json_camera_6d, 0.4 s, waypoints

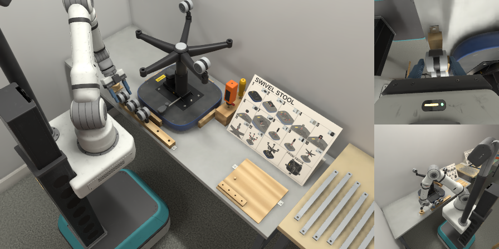R -309 -137 1641, 40 83 38, 71 -55 44, 64. Base. Camera 1965, 0 -62 -79
{"arm": {"position": [-0.309, -0.137, 1.641], "rotation": [-0.574, -0.097, 0.813, 0.712, -0.549, 0.437], "gripper": 0.064}, "base": [0.000, 0.000, 0.000]}

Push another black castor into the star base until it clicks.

{"arm": {"position": [-0.302, -0.123, 1.647], "rotation": [-0.575, -0.098, 0.812, 0.711, -0.550, 0.437], "gripper": 0.064}, "base": [0.000, 0.000, 0.000]}
